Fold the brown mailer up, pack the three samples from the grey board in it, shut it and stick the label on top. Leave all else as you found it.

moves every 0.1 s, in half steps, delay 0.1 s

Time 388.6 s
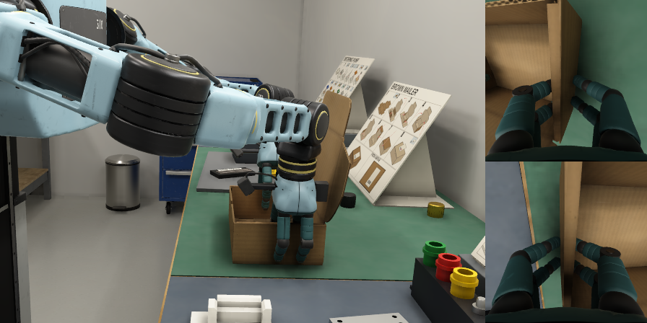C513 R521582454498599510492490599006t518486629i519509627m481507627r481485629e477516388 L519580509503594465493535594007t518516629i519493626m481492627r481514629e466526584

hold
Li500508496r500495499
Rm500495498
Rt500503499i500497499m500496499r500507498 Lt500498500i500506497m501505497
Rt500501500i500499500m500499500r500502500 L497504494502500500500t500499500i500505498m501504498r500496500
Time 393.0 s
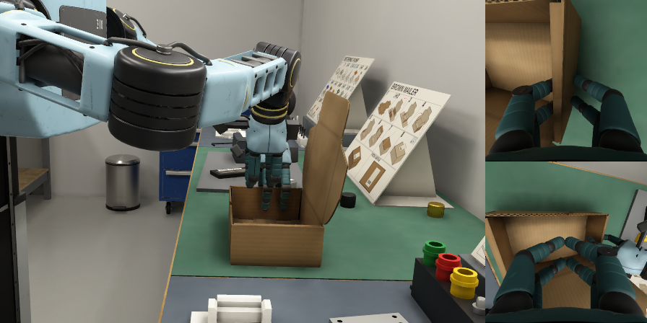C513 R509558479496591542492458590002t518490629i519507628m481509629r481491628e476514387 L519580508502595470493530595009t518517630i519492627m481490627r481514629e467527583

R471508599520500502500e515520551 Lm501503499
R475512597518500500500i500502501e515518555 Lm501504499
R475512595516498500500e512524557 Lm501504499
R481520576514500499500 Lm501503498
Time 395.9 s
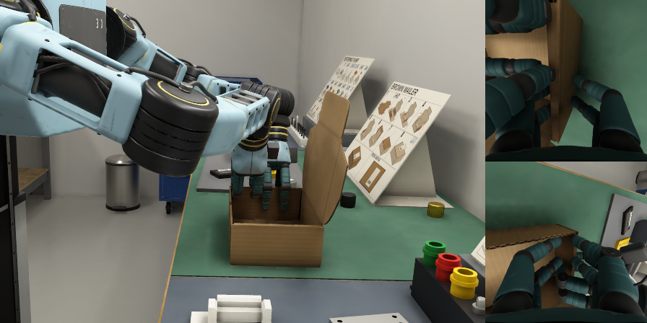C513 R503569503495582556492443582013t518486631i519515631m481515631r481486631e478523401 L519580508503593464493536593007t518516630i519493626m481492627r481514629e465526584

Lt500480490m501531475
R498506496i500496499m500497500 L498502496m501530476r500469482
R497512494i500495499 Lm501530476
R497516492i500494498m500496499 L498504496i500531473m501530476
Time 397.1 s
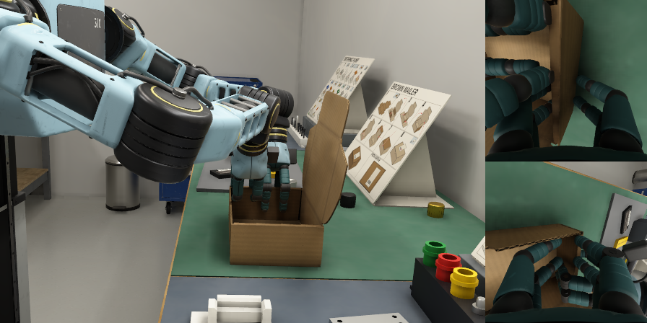C513 R503571502495581559492441580018t518486631i519520632m481519632r481486631e477525399 L518581508503593464493536593024t518525630i519484627m481483628r481522630e465527584

Ri500482494m500485497 Li500489503m500490502r500506501
Ri500481494m500484496
Ri500480493m500483496
Ri500479493m500483496
Ri500478493m500482496 Li500499500
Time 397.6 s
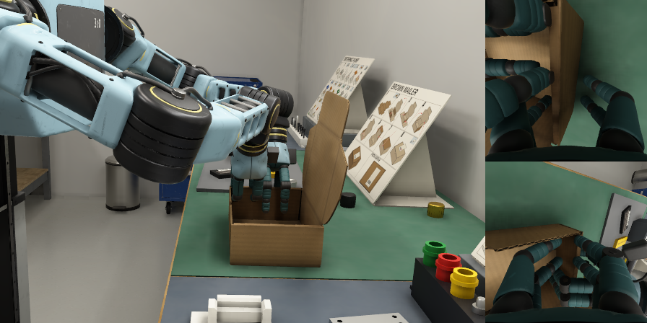C513 R503570502496580559492440580016t518486631i519518632m481517632r481486631e477525398 L518581508503593464493536593046t518532631i519470631m481470631r481531631e465527584

Ri500478492m500482495
Ri500477492m500482495
Ri500477491m500481495
Ri500477491m500481494
Ri500476490m500481494 L504500500
Rm500481494
Ri500476490m500481494
Rm500481494
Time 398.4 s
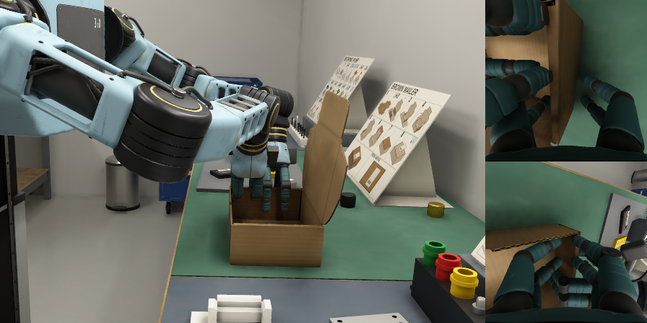C513 R503570502496580559492440580014t518486631i519516632m481515631r481486631e477525399 L518581508503593464493536593046t518532631i519469631m481470631r481531631e466527584

Ri500476490 L502500500
Rm500481494
Ri500476489
R498530496i500476489
R498520498i500475489m500481493
R498508502
R498496502i500476489m500481493
R496482504i500496498
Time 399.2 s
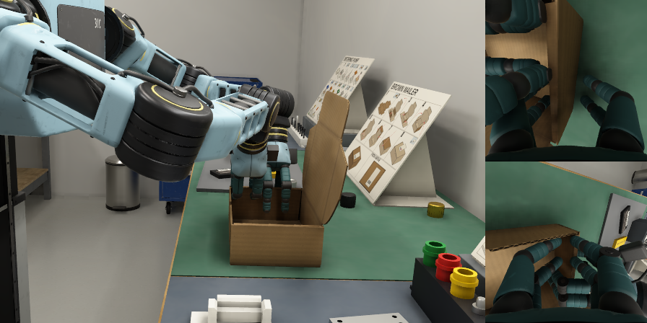C513 R503570503495581558492442581000t518486631i519499626m481514631r481486631e478524399 L519581508503593464493537593046t518532631i519469631m481470631r481531631e466527584

R496468504i500513506
R494458505i500516507m500495498
R494466503i500513505m500511504
R494480501m500514505
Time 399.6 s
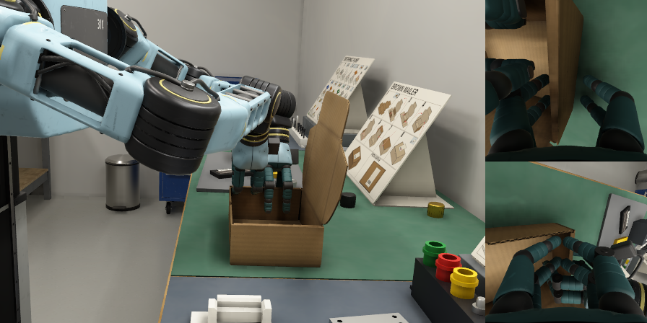C513 R503566503495582556492443582005t518486631i519506629m481499626r481485631e479522400 L519581508503593464493537593046t518532631i519469631m481470631r481531631e465527584

Ri500504501m500512504
hold
hold
R493498493500498498500i500501500m500503500r500499500 L498494498
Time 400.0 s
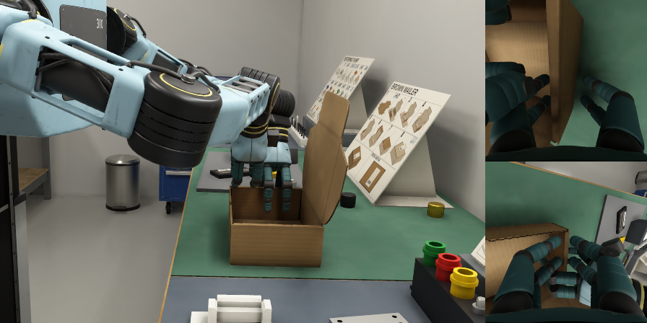C513 R503564504495583556492444582012t518486631i519513631m481513631r481486631e479521401 L519581508503593464493537593046t518532631i519469631m481470631r481531631e465526584

R470490465499490494500t500497500i500504500m500505500r500497500 L498470498
R447480433497480490500t500495500i500506500m500506500r500495500 L498440498
R427472407497474486500t500493500i500507500m500507500r500494500 L498406498
R417468393496470484500 L498386500500502500500
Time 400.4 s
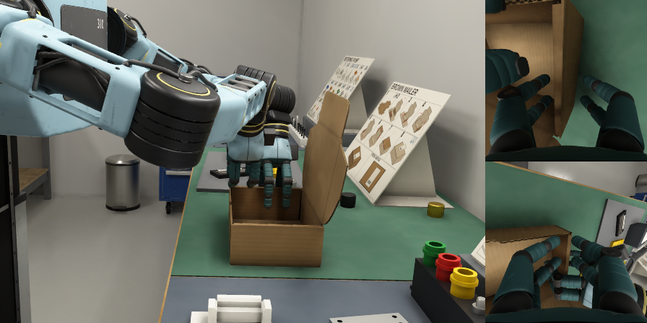C513 R498562498494583555486445582019t518482631i519518631m481518631r481483631e477520393 L519576508503593463493537593046t518532631i519469631m481470631r481531631e466524585

R419466389496468484500t500494500i500507500m500506500r500493500 L499392514502510500500
R427466389496466484500m500505500 L505414534504518498500t501503500i500496500m500495500r500504500
R443468387496466484500t500494500i500506500m500506500r500494500 L510450561506530495500
R459468385494464484500t500496500 L516480581507538493500t500505500i500494500m500494500r500506500
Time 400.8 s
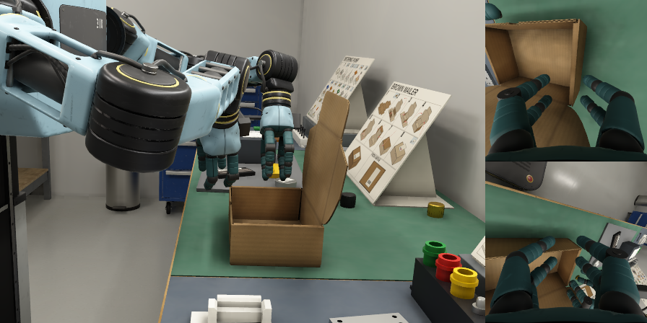C513 R488557483493584553469448579032t518476631i519524631m481523631r481476631e471517380 L519561510502593464497536593048t518532631i519468631m481469631r481532631e467520586

R480468381494462482500 L517498595509546493500
R498468380494460482500 L520506601509548491500t500505500i500494500m500495500r500506500
R518468376494460480500 L518508601509548491500i500496500
R532466374494460480500 L518508599511548491500t500505500i500495500m500495500r500505500
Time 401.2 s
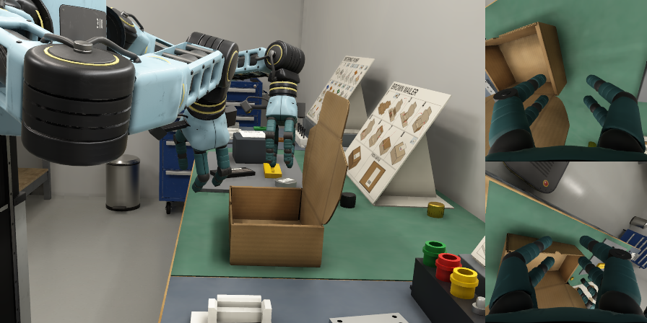C513 R483552465492586550449453573039t518472631i519527631m481527631r481473632e461513366 L522559524498595468519532593059t518537631i519463631m481463631r481537631e464517589

R542466373494460480500 L517508595511548491500
R548466373496460480500 L517508591511548491500
R550468371496460480500 L514506585511548491500
R550468371496462480500 L514506577511550491500
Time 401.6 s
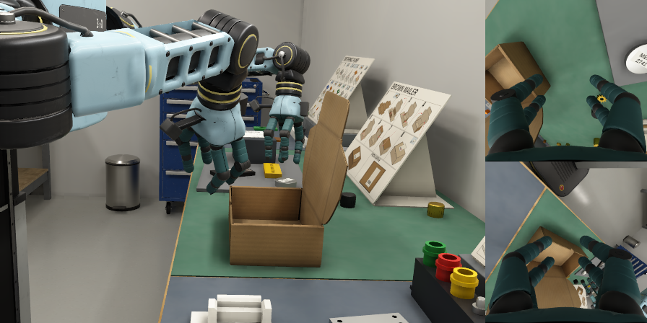C513 R489547445491588546430462561039t518472631i519528631m481528631r481473632e450508358 L525560539495596474545526586067t518542631i519458631m481459631r481542631e462514592

R550468371494464480500 L511504569511550491500
R550468371494466482500 L510504563511550491500
R550466371494466482500 L510502557511548491500
R550466373496466482500e487480493 L509502551511548491500
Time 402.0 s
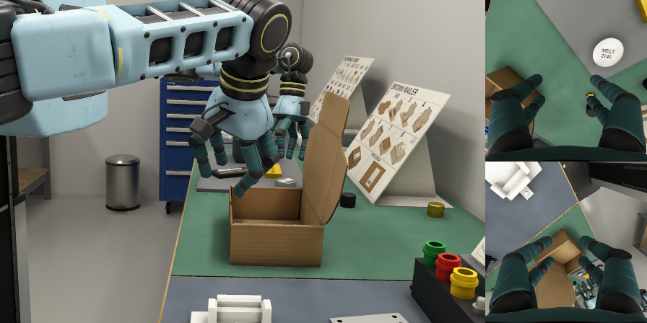C513 R499542422492590542415472544039t518472631i519528631m481528631r481473632e442504353 L528561553493598481570518569068t518542631i519458631m481458631r481542631e461513593

R550466373496468482500 L506502544511548491500
R548470377496470484500 L506502538511548491500
R533478408497478488500 L503502534511548491500
L503502532511548491500
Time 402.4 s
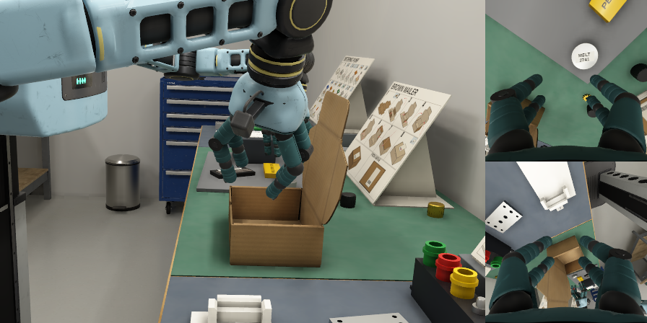C513 R506537405492591540407479530039t518472631i519528631m481528631r481473632e441502353 L529562559494599488585512552068t518542631i519458631m481458631r481542631e461512593

R506494479498494496500 L503504532509548491500
L501504532509548491500
L501504532509548491500
L501502528509546491500
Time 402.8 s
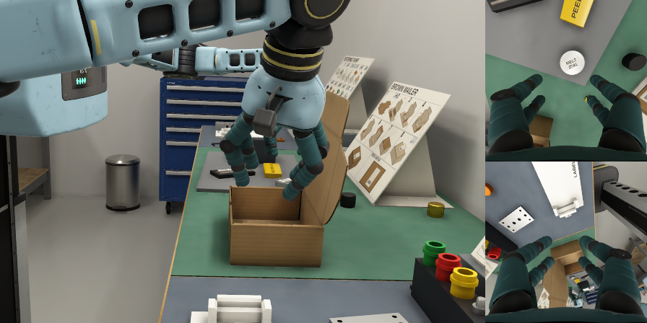C513 R508535398493592538405482525039t518472631i519528631m481528631r481473632e441502353 L530562565496600494596505528068t518542631i519458631m481458631r481542631e460511594

L502502520507534493500
hold
hold
hold
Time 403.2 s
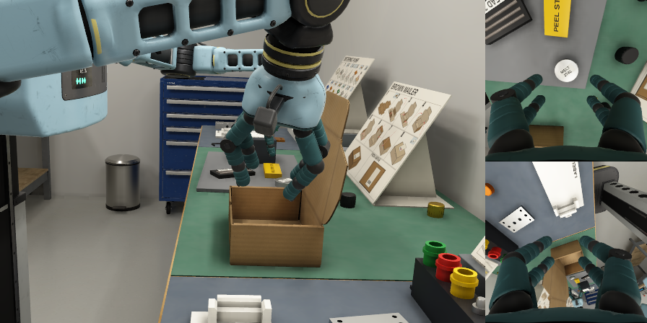C513 R509535398493592538405483525039t518472631i519528631m481528631r481473632e441502353 L530563568499600499600501507068t518542631i519458631m481458631r481542631e458510594

hold
hold
hold
L496498500
L494496499
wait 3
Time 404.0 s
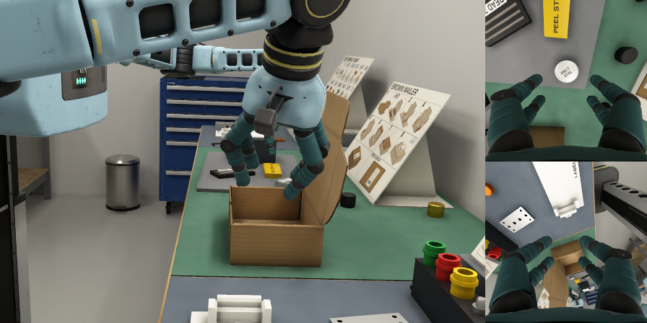C513 R509535398493592538405483525039t518472631i519528631m481528631r481473632e441502353 L530563568500600499600500507068t518542631i519458631m481458631r481542631e458510595

L498500500
hold
L498504500
L498524500
L498546500t500499500i500501500m500502500r500498500
L500564502t500495500i500507500m500507500r500493500
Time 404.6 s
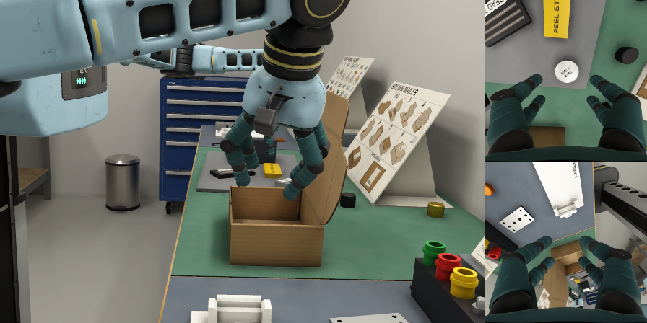C513 R509535398493592538405483525039t518472631i519528631m481528631r481473632e441502353 L530564568499600499600501507068t518542631i519458631m481458631r481542631e458510595

L498568502t500499500i500501500m500501500r500499500
L498564500t500499500i500501500
L498558500m500498500r500502500
L498552498i500499500
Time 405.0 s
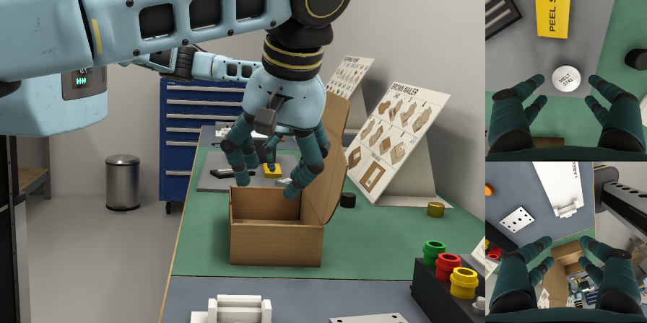C513 R509535398493592538405483525039t518472631i519528631m481528631r481473632e441502353 L530575569499600499600501507063t518540631i519461631m481460631r481540631e458514594

L498546500
L498532500
L498518500
hold
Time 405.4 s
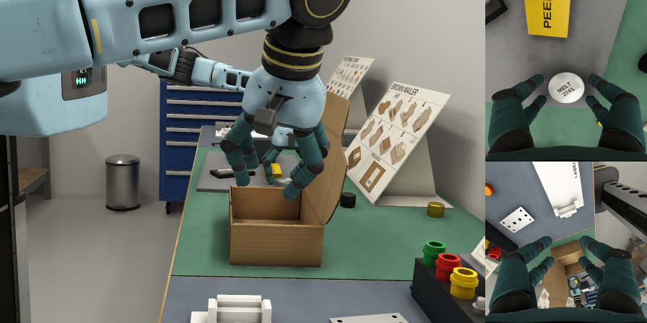C513 R509535398493592538405483525039t518472631i519528631m481528631r481473632e441502353 L530582569499600499600501507064t518540631i519460631m481460631r481540631e458515593

Lt500495500i500505500m500505500r500495500
hold
Lt500495500i500505500m500505500r500495500
Lt500495500i500505500m500505500r500495500
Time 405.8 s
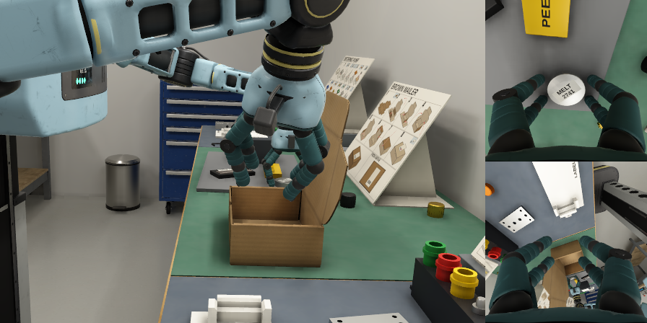C513 R509535398493592538405483525039t518472631i519528631m481528631r481473632e441502353 L530583569500600499600500507058t518537631i519463631m481463631r481537631e458516593

Lt500495500i500505500m500505500r500495500
Lt500495500i500505500m500505500r500495500
Lt500495500i500505500m500505500r500495500
Lt500495500i500505500m500505500r500495500
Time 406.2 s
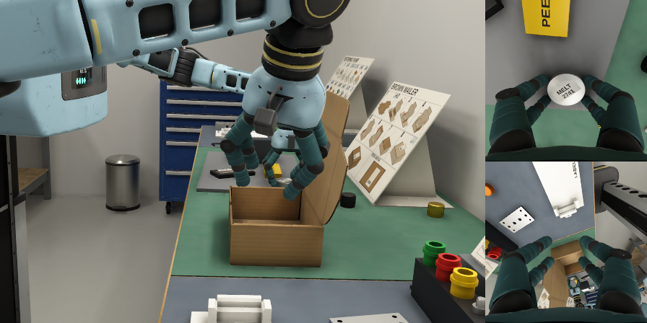C513 R509535398493592538405483525039t518472631i519528631m481528631r481473632e441502353 L530582569500600500600500507048t518531631i519467631m481469631r481531631e459516593

Lt500495500i500505500m500505500r500495500
Lt500501500i500501500m500500501r500495500
Lm500499500r500495500
Lt500497499i500505499m500505499r500496499
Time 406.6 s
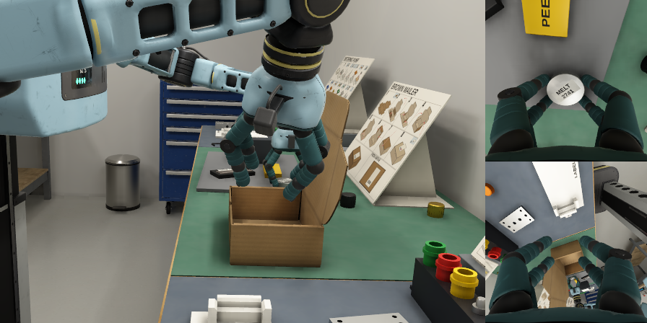C513 R509535398493592538405483525039t518472631i519528631m481528631r481473632e441502353 L530582569500600500600500507045t519530631i519469631m481471631r481527631e459516593

Lt500491498i500513497m500513497r500489497
Lt500486497i500521495m500521494r500481494
Li500521495m500521494r500480494
Lt500487497m500520494
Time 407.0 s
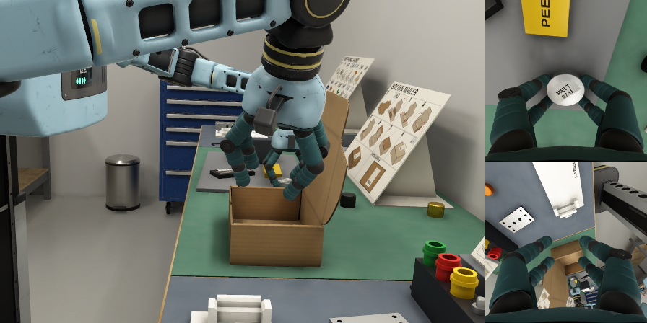C513 R509535398493592538405483525039t518472631i519528631m481528631r481473632e441502353 L530583569499600499600501507041t519528630i519470631m481473631r481525631e458516593

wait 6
L498498500
L498488500
L498474500
L498454500
L498440500
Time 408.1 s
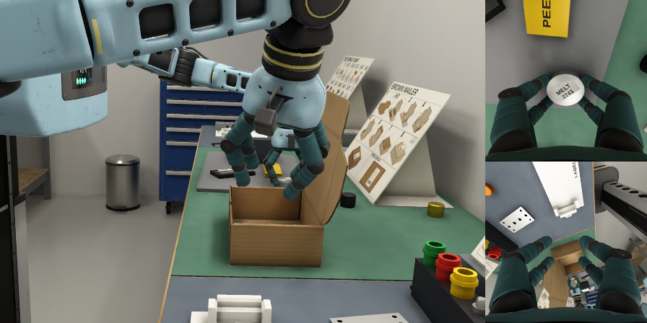C513 R509536398493592538405483525039t518472631i519528631m481528631r481473632e441502353 L530581569499600499600501507041t519528630i519470631m481473631r481525631e458515593

L498428500
L498424500
L498442500
hold
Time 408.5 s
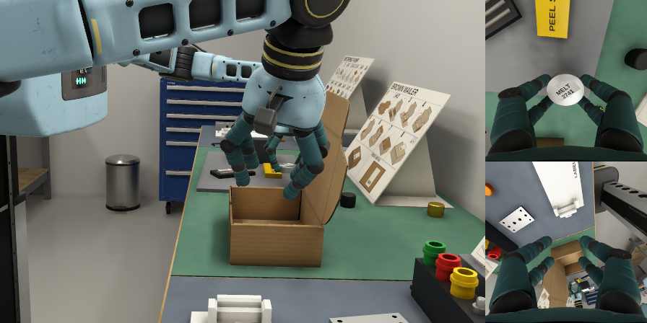C513 R509535398493592538405483525039t518472631i519528631m481528631r481473632e441502353 L530571569500600499600500507041t519528630i519470631m481473631r481525631e458512594

hold
hold
L498498500
hold
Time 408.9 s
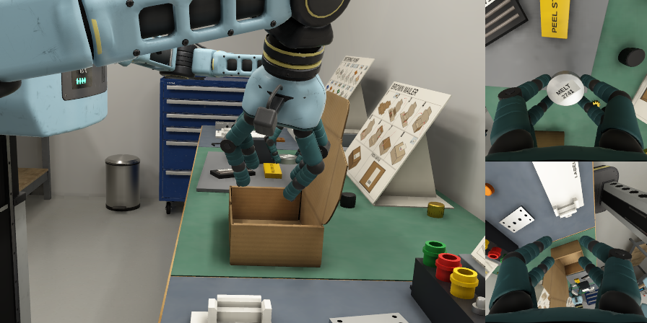C513 R509535398493592538405483525039t518472631i519528631m481528631r481473632e441502353 L530567569500600499600501507041t519528630i519470631m481473631r481525631e458512594

L492496477
L480492436500502500500
L470488396
L466486373
L465486363500502500500
